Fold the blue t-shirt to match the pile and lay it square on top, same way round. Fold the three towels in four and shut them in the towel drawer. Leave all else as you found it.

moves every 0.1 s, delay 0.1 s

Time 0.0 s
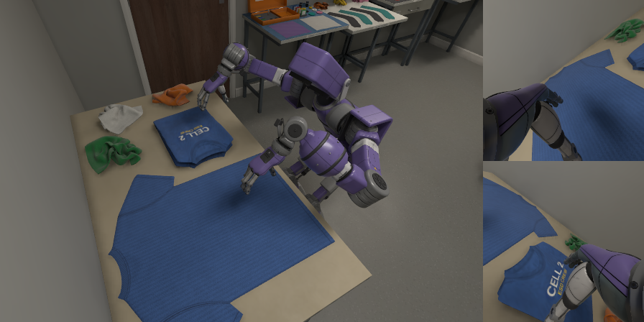C547 R473678503500600500412500453096t515488623i521606624m504606625r487607622e506668578 L516681398500600500588500547096t515512623i521394624m504394625r487393622e598667379

hold
B500501497
B498504489
B497507478
B495511467
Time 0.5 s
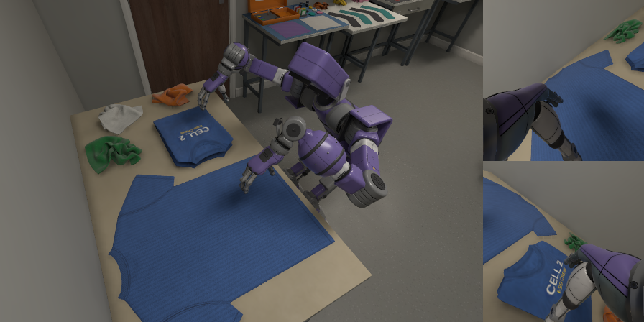C547 R474678505500600500411500454096t515488623i521606624m504606625r487607622e507668579 L515681400500600500589500546096t515512623i521394624m504394625r487393622e597667379

B494515456
B493519446
B492521438
B491524431
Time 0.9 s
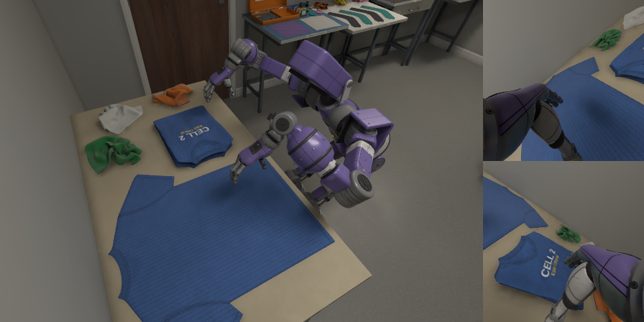C547 R480678519500600500406500466096t515488623i521606624m504606625r487607622e521668588 L507681410500600500594500534096t515512623i521394624m504394625r487393622e586667378

B490525425
B490528420
B490528418
B490529417
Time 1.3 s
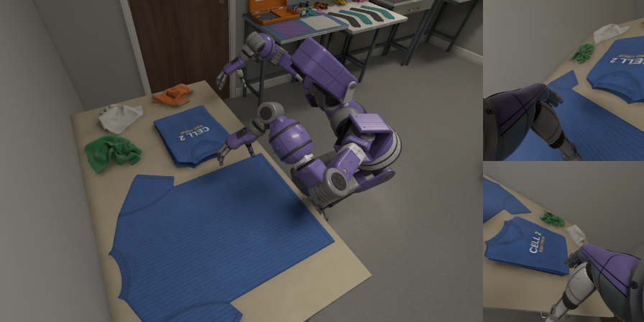C547 R494678541500600500401500488096t515488623i521606624m504606625r487607622e548668599 L497681428500600500599500512096t515512623i521394624m504394625r487393622e568667380

B490529416
B490529416
B490527420
B490525425
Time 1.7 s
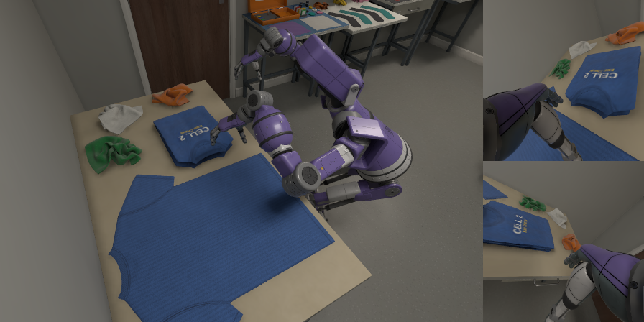C547 R514678561500600500401500511096t515488623i521606624m504606625r487607622e580668604 L490681451500600500599500489096t515512623i521394624m504394625r487393622e548667387

B491523432
B492521439
B493517449
B495514459
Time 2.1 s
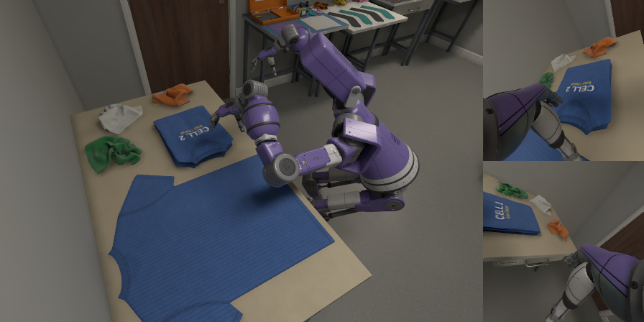C547 R533678573500600500405500530096t515488623i521606624m504606625r487607622e608668603 L489681469500600500595500470096t515512623i521394624m504394625r487393622e533667397

B496510469
B497506481
B499503492
hold
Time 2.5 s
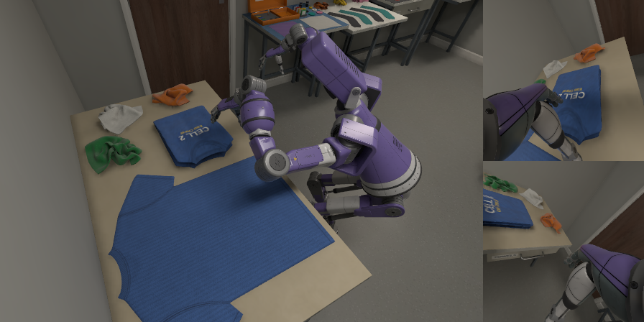C547 R541678577500600500407500537096t515488623i521606624m504606625r487607622e621668600 L489681477500600500593500463096t515512623i521394624m504394625r487393622e526667402

hold
hold
hold
hold
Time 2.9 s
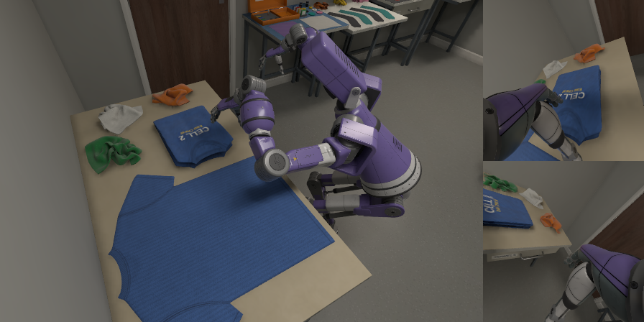C547 R541678577500600500407500537096t515488623i521606624m504606625r487607622e621668600 L489681477500600500593500463096t515512623i521394624m504394625r487393622e526667402

B500502498
B499506496
B498512492
B498517489
B498521485
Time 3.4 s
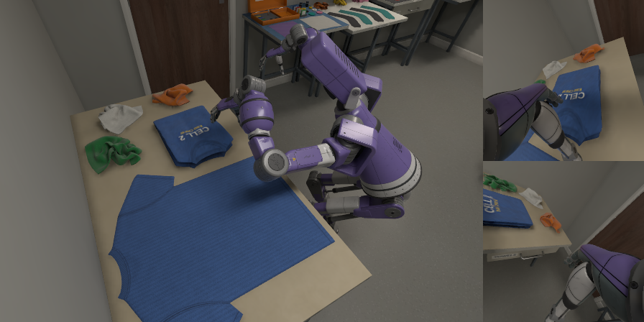C547 R542678576500600500408500538096t515488623i521606624m504606625r487607622e622668598 L489681477500600500592500462096t515512623i521394624m504394625r487393622e525667401

B497524482
B496528480
B496531478
B496534476
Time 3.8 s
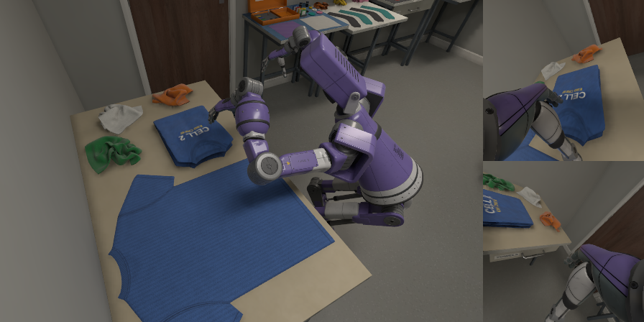C547 R545678571500600500410500543096t515488623i521606624m504606625r487607622e625668589 L487681474500600500590500457096t515512623i521394624m504394625r487393622e519667397

B496536474
B496538473
B495540472
B495540471
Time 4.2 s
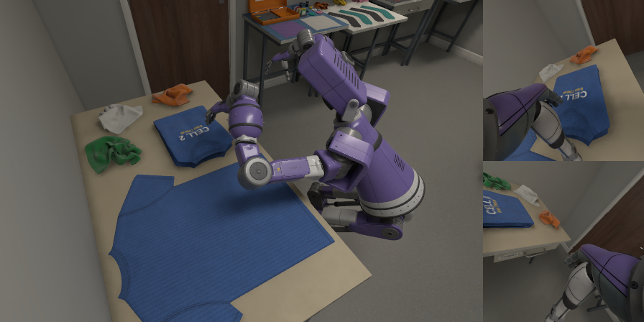C547 R548678564500600500413500549096t515488623i521606624m504606625r487607622e630668576 L483681471500600500587500451096t515512623i521394624m504394625r487393622e510667392

B495540471
B496540471
B496539473
B496537474
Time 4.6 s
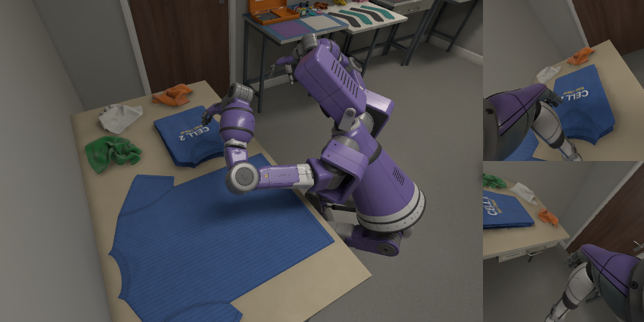C547 R552678555500600500417500556096t515488623i521606624m504606625r487607622e634668560 L480681468500600500583500444096t515512623i521394624m504394625r487393622e500667387

B496534475
B496531477
B496528480
B497525482
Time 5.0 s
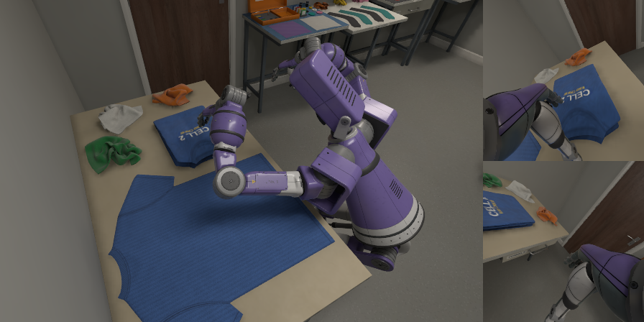C547 R554678547500600500421500562096t515488623i521606624m504606625r487607622e637668547 L476681465500600500579500438096t515512623i521394624m504394625r487393622e490667383

B497521485
B498517488
B498512491
B499507495
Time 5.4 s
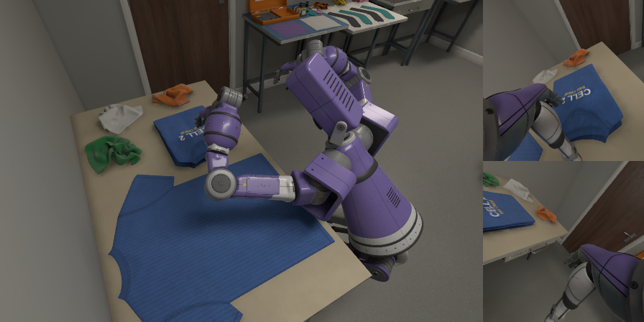C547 R555678542500600500424500565096t515488623i521606624m504606625r487607622e638668538 L474681464500600500576500435096t515512623i521394624m504394625r487393622e484667381

hold
hold
R497500494m500499500r500499500 L497500499m500501500r500501500
R494500487t500502501i500498501m500498500r500498500 L493500497t500498501i500502501m500502500r500502500
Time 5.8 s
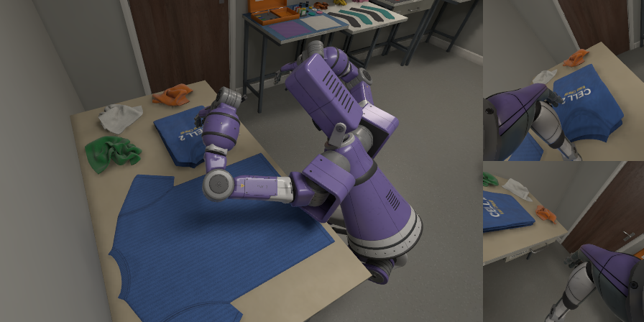C547 R556678541500600500425500566096t515488623i521606624m504606625r487607622e638668536 L473681464500600500575500434096t515512623i521394624m504394625r487393622e483667381

R490500478t500507502i500496501 L488500495500499500500t500493502i500504501
R487501471t500502501i500498501m500498500r500498500 L485501495500498500500t500498501i500502501m500502500r500502500
R483502464t500505501i500496501m500498500r500497500 L480502493500498500500t500495501i500504501m500502500r500503500
R480503457t500513502i500492502m500495500r500495500 L476502491500498500500t500487502i500508502m500505500r500505500
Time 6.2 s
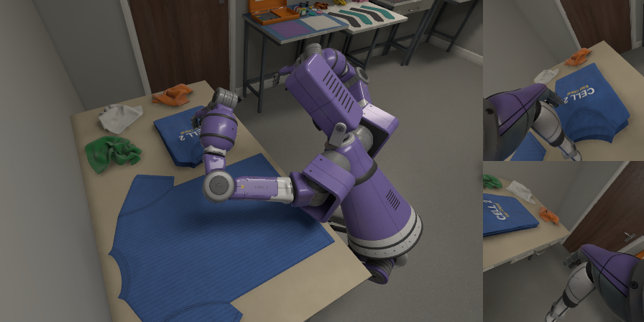C547 R552678533500600500425500566096t515492624i521602625m504604625r488604622e633667537 L469681462500600500576500435096t515508624i521398625m504396625r488395622e483667380

R478504454t500503500i500497500e464489499 L473503490500498500500t500497500i500503500
R479504453t500507502i500497501r500495500e467482496 L472504490500498500500t500493502i500503501r500505500e500501497
R480506455t500494499i500502499m500498500r500498500e470476493 L471505489500498501500t500506499i500498499m500502500r500502500e501502492
R480508454t500497499i500498499m500495500r500495500e467477491 L470505487500497501500t500503499i500502499m500505500r500505500
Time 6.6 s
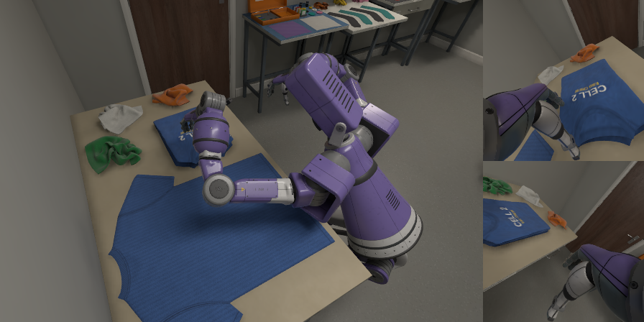C547 R544680515500600500425500566085t515499626i521598626m504600625r488599622e620663537 L458682459501600500578499437085t515501626i521402626m504400625r488401622e484669377

R480508454i500499499m500495500e463481489 L468506486500497501500i500501499m500505500
R481511454t500503499i500498499m500495500r500495500 L467509486500497500500t500497499i500502499m500505500r500505500
R482512457i500496500m500495500r500496500e462488486 L465510485500497500500t500497499i500504500m500505500r500504500
R483513458t500505500i500496500m500495500r500495500e465484483 L464510484500497500500t500495500i500505500m500505500r500505500
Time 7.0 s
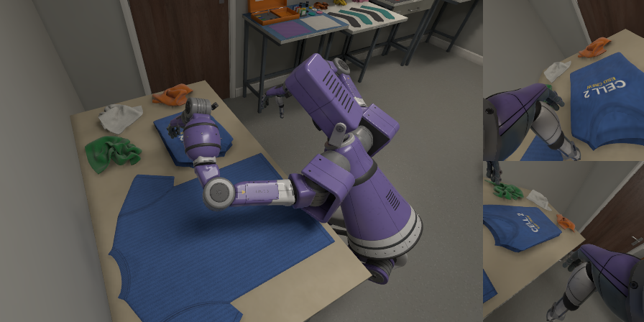C547 R536683496500600501425500566083t515497625i521595626m504594625r488594622e605655532 L446685453500600500580499440082t515503625i521405625m504406625r488406622e484670374

R486513463t500504500i500495500m500495500r500495500e470486483 L465511484500497501500t500496500i500505500m500505500r500505500
R488515466499501500500t500506500i500495500m500495500r500495500 L464512483t500495500i500505500m500505500r500505500
R490517470499504500500t500504500i500495500m500495500r500495500 L463515482t500496500i500505500m500505500r500505500
R491519471500508500500t500505500i500495500m500495500r500495500 L463518481501502500500t499496500i500505500m500505500r500505500
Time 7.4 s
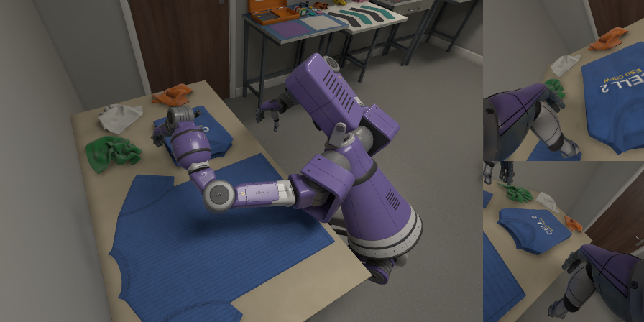C547 R530688482500600501425500566072t515502625i521590625m504589625r488588622e591650525 L433689447500600499582499443072t515498625i521410625m504412625r488412621e484672373

R493524474500511500500t500504500i500495500m500495500r500496500e471492477 L464524481500505500500t499496500i500505500m500504500
R494529477500513500500t500506500i500495500m500495500r500495500e473492476 L464528482500507501500t500496500i500505500m500505500r500504500
R495532481500513500500t500504500i500495500m500496500e473501478 L466531483500507501500t500496500i500504500
R496533483500513500500t500504500i500495500m500496500r500496500e475503480 L467533483500506501500t500496500i500504500m500503500r500503500
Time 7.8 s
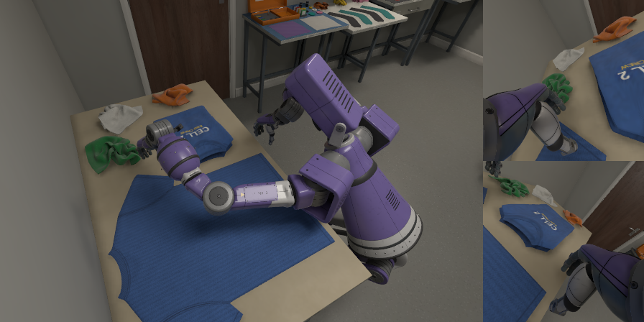C547 R526699469500600500436500577058t515509625i521583625m504581625r488581622e578648516 L415699439501600500579499438059t515492624i521418625m504418625r488418622e483675374

R497530487499511500500t500504500i500496500m500497500e480505483 L471531485500505501500t500496500m500502500
R499524491500509500500t500504500i500497500m500497500r500498500e485506488 L477526488500504501500t500495500i500502500m500502500r500502500
R500519495500506500500t500504500i500498500e490505492 L484519491500503500500t500499500m500501500
R500514496500505500500t500507499i500495499m500498499e493501493 L488514494500502500500t501490499i500507499m500504499
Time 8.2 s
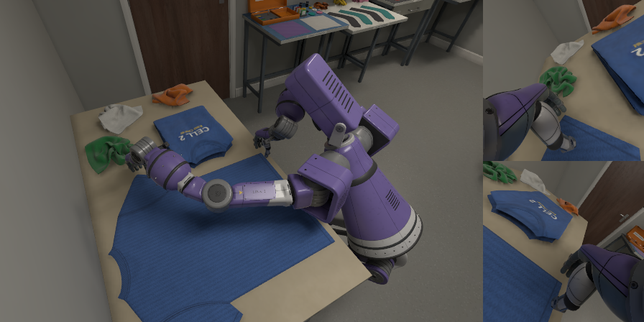C547 R525711464500600500449500586048t515514625i521577625m504577625r488578622e569650509 L404711433500600500574500433050t515487624i521421625m504422625r488421622e483678380

Rt501516497i500490498m500495499e497497495 L493507497t500498500i500501500m499500500
Rt500502500i500499500m500499500 Lt500493499i500503500m500502500
Rt499495501i500504501m500502501 L500499500t500503500i500497500m500498500
Rt499492501 Li500498500m500499500
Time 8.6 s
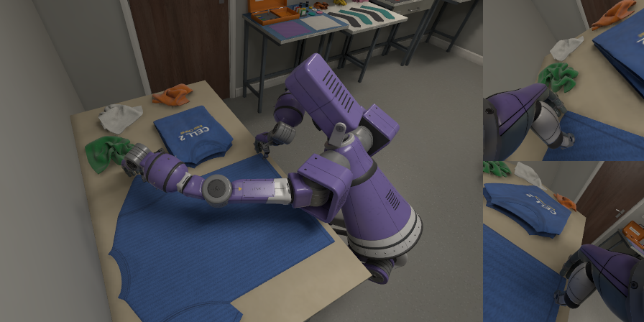C547 R525714463500600500453500588031t516525623i521570624m504573625r488577622e568650507 L400714431501600500573500431042t515482624i521425625m504423625r488421622e483678384

R500500500
R500501500
R500502500 L500501500
R500503500500500501500 L500503500500500501500
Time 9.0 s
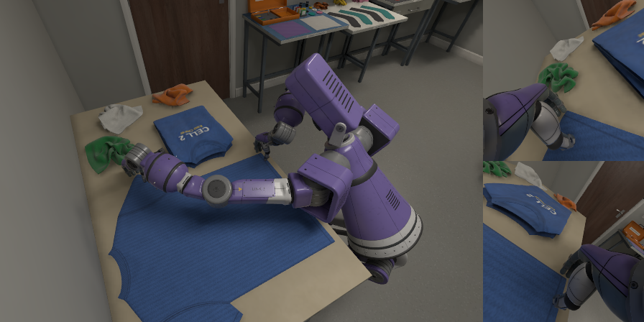C547 R525715463500600500453500588043t515517624i521576625m504576625r488577622e568650507 L400714431500600500573500431046t515484624i521423625m504422625r488422622e483678383

R499505500501500501500 L500505500501500501500
R499506500 L500507500501500501500
R499507499501500501500 L499507499501501501500
R499507499501500501500 L499507499501501501500
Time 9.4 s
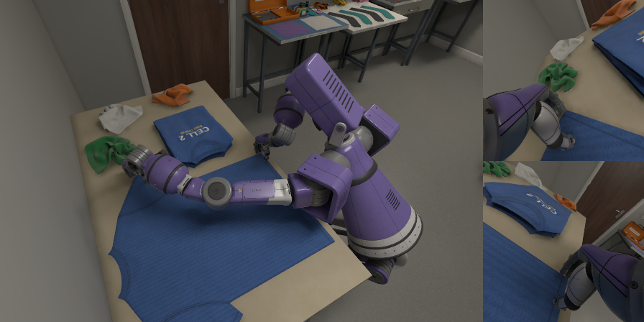C547 R525716463500600501452499588043t515517624i521576625m504576625r488577622e567651506 L400716431499600501573501431046t515484624i521423625m504422625r488422622e483679382

R499506499 L500506499
R499504500 L500504500
hold
hold
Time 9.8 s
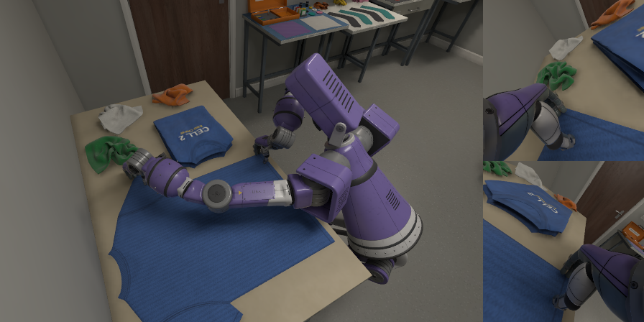C547 R524719463499600502452498588043t515517624i521576625m504576625r488577622e566652506 L400719430498600501572502431046t515484624i521423625m504422625r488422622e483681381

hold
R500500500 L500501500
R500501500 L500502500
R500503500 L500503500
R500504500 L500503500
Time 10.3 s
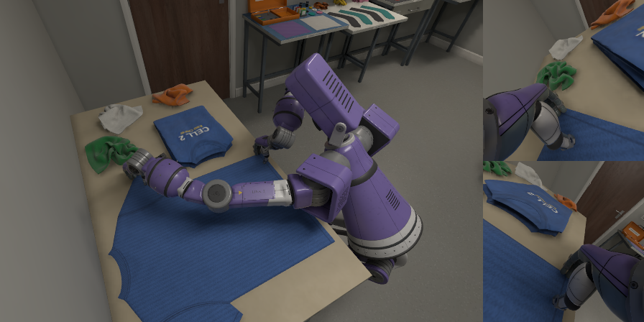C547 R524719463499600502453498588043t515517624i521576625m504576625r488577622e566652506 L400719431498600501572502431046t515484624i521423625m504422625r488422622e483681381

R500503500 L500504500
R500503500 L500504500
L500504500
R500503500501500500500
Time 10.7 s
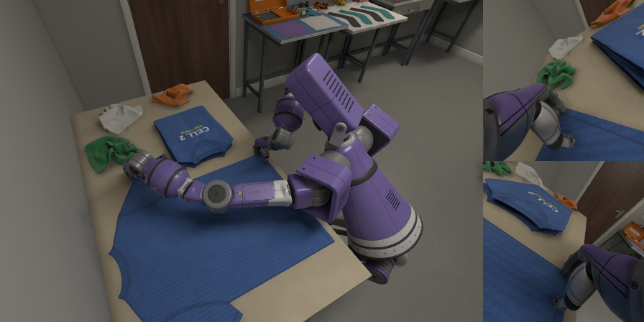C547 R524720463498600502452498588043t515518624i521576625m504576625r488577622e566652506 L400720431498600502572503431046t515484624i521423625m504422625r488422622e483681381

Rt501502501i500498500m500498500r500498500 L500505500t500498500i500502500m500502500r500502500
Rt501509499i500495499m500497499r500493500 Lt501489499i500506499r500506500
R501503499t502519496i500490498m500494498 L501504499t502477496i500512498m500506499
R501503499t503531491i500483496m500491498r500495500 L501504498t503465490i500519496m500510498r500505500
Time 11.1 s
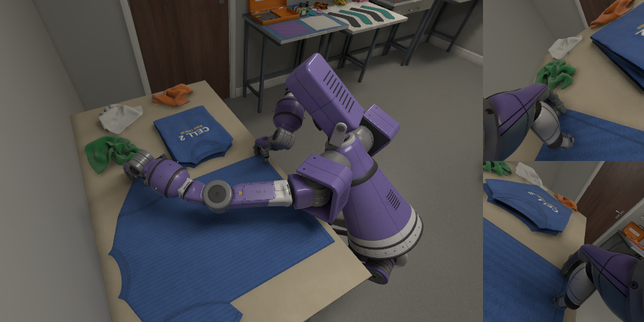C547 R524720462498600502452497588037t515521624i521572625m504574625r488573622e565652506 L400720431498600501572502431039t515480624i521427625m504424625r488425622e483682381

R501502498t503532488i499482495m500489497r500496500 L501504498t504467488i500519495m500512497r500505500
R501501498t502521492i499486496m500491498r500495500 L501503498t502482493i500513497m500510498r500507500
R501502498t500505499i500493499m500495500r500494500 L502502498t500495499i499507499m500505500r500507500
R501502498t500499502i500495500m500498501r500494500 L502503498500500500500t500501502i499503500m500500501r500503500
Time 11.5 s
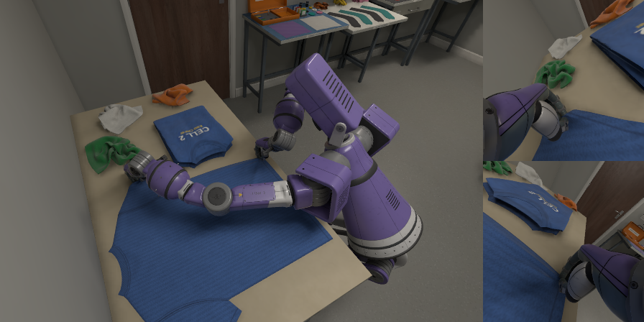C547 R525720462498600502452497588000t517546617i520560622m504563622r488568622e565653505 L401721430498600502572503431000t517453617i521440622m504437622r488431622e483682379

R501503498t500497502i500496500m500499501r500495500 L502503498t499511505i500498501m500497502r500499500
R501503497t499494503i500499500m500500501r500499500 L502504497t498519506i501494502m500495502
Rt499490504i500502501m500501501r500502500 L502504497t498516505i501495502m500498502r499500500
R501504497t499487505i501505502m500502502r500503500 L502505497t499511503i500495502m500499502r500501500
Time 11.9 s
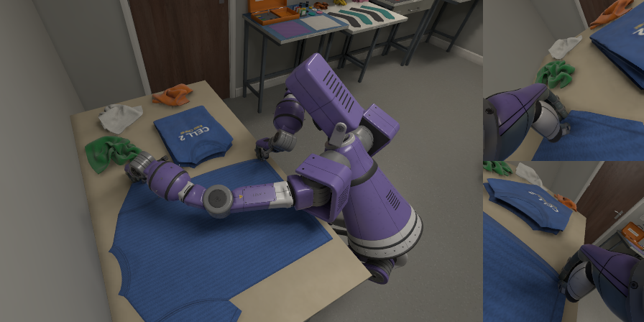C547 R525721461498600503453497588002t517543620i520559623m504562623r488561622e564653504 L401721430497600502572503431010t516462622i521439624m504435624r488433622e483683377

R501504498t499491504i501503502m500501502r500501500 Lt500505502i500498501m500501501r500503500
R501504498t499497502i500502501m500501501r500496500 L502506497t501498500i500501500m500501500r500505500
R501504498t500507498i500495498m500497499r500495500 L502506497t502485495i500509497m500505498r500505500
R502504497t502517493i499488496m500494498r500495500 L502505497t503473488i499516494m500509496
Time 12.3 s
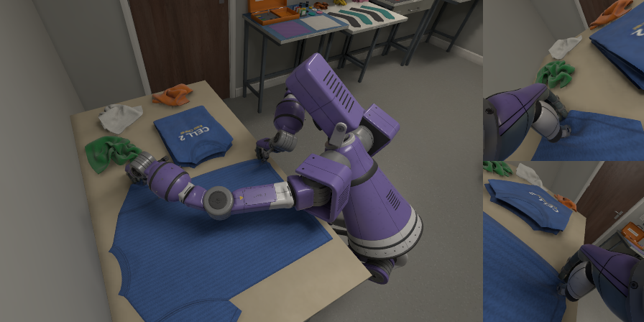C547 R525720460498600503453497588008t516539622i521561625m504563625r488561622e564653504 L402720429497600502572503431014t515465623i521436625m504435625r487437622e484683376

R501503497t503524488i499484494m500492497 L502505498t504470485i499518493m501510496
R501502498t503525486i499483493m500492497 L502503497r500501500
R501503498t504526486m500492497 L502504497i499516494r500502500
R502503498t504526485i500482492r500499500 L502504497t504478488i499517494m500505499r500503500
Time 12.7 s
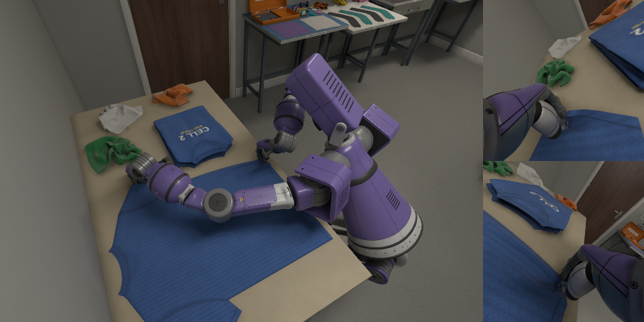C547 R526720460498600503453497588000t515544621i520559624m504559623r488558622e564653503 L403721428498600502572503431000t516453619i521441623m505443622r488440622e484683374

R502503497t504527485i501481492m501492497 L502505497t504478488i499518493m500506499
Rm501491497r500499500 L502505497t504477487i500519492m500506498r500502500
R501503497r500499500 L502506497t504477487i500520492m500507497r500502500
Ri496481492r500499500 Li500521492r500502500
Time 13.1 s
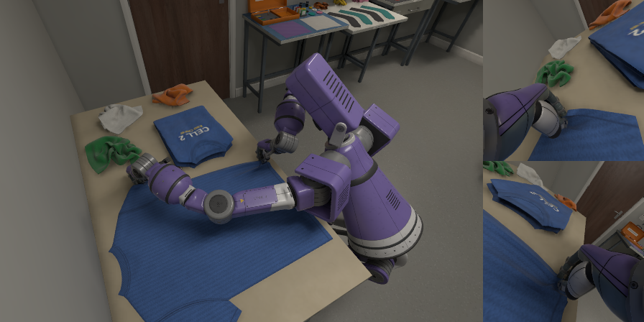C547 R526720459498600503453496588000t517545621i524558624m505559624r488557622e563653503 L404720428497600503572504431000t515452619i520440624m504443623r488443622e484683372

Rm500491496r500499500 L501505498t504477487r500502500
Rt504527485
Ri500479492r500499500 Li502522491m501507497
Lt505477486r500501500
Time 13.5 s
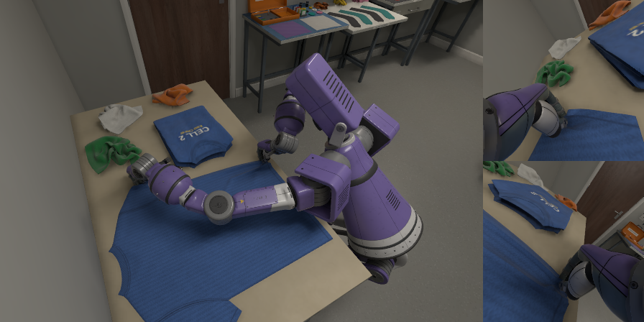C547 R526720458498600503452496588000t514545621i518559624m504558624r488556622e563653502 L404720428497600503572504431000t515451620i518440625m504444623r488445622e484684372

Lt505476486
Rt507528484i503479491m501491496
Rr500499500
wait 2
R500502499 L500502497
R500500499 L501499495
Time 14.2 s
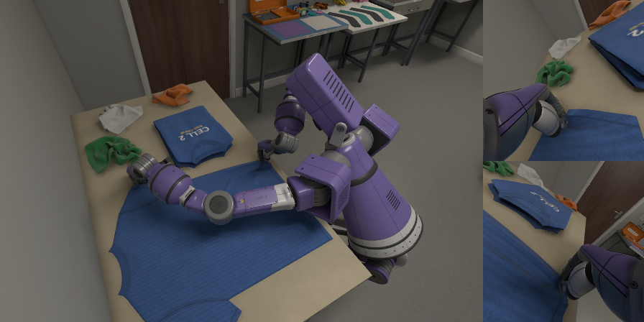C547 R527720458498600503452496588000t514544621i518559625m505558624r488554622e563653502 L404720427497600503572504431000t515451620i518440625m504444623r488446622e484684372

R500497498 L502494494
R501493497 L504489493
R502490496 L505483492
R503490496 L506481490
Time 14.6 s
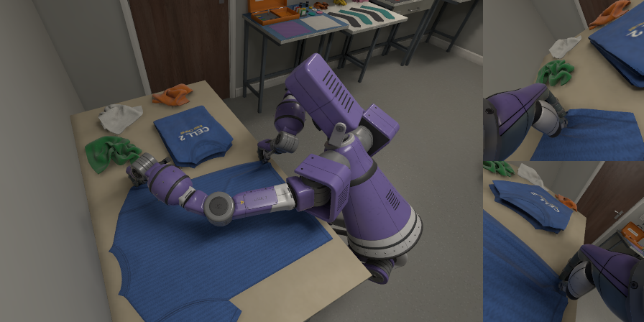C547 R527720458498600503452497588000t514544621i519559625m505558624r488554622e563652502 L405719426498600502572503431000t515451620i518441625m504444623r488446622e485683370

R503490495 L506480488501501501500
R503490494501500500500 L507480488501502501500
R503491494 L507480487m500507497
R503491494501500501500 L507480487500502500500i502524490r500501500
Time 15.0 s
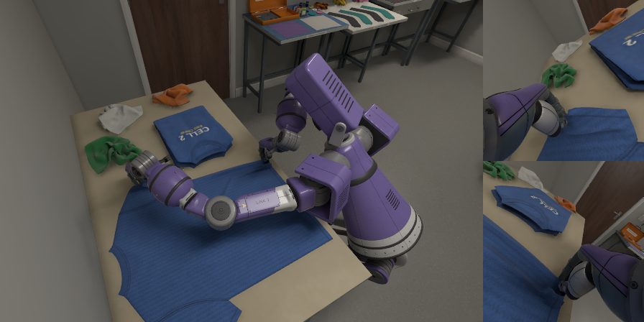C547 R528715456498600503452497588000t514544621i519559625m505558624r488554622e563650501 L407710421497600503571504430000t515450620i518440625m505448621r488446622e486681364

R504491494 L508479486501502500500
R505491493 L509477484501502501500t504479488i501527489m500504499r500502500
R505492493501500500500 L509476483501502501500t503484490
R504492493 L509476483501502501500t504489494i498526489
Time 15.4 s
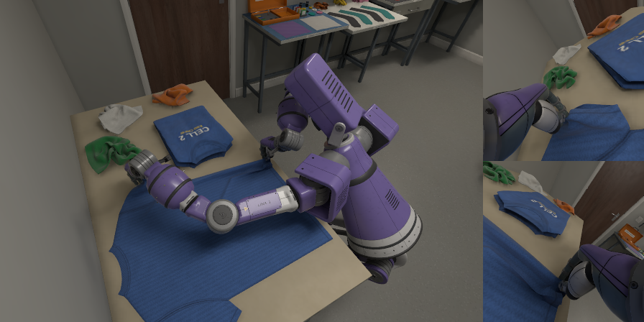C547 R529711453498600504452495588000t514544621i519559625m505558624r488554622e563647499 L410704416497600503569504428000t515439614i521439626m504449621r488447622e487679360

R503494493501500500500 L508483486501502501500t505488493m501504499r500501500
R503495494501500500500 L506488488t501516510i499505500m500499504r500505500
L504494494500501500500t500517509i498503501m500500503r500501500
Li498505500
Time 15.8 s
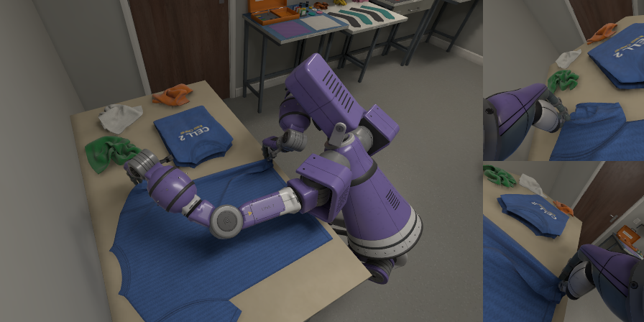C547 R531708451497600505452494588000t514544621i519559625m505558624r488554622e562646496 L413696410495600504567507426000t515440617i523444626m504450623r487449622e490677355

L500500501t502501501i498514495m501502499
hold
Lt500509503i498508497m500499500
Lt500511503i498505498
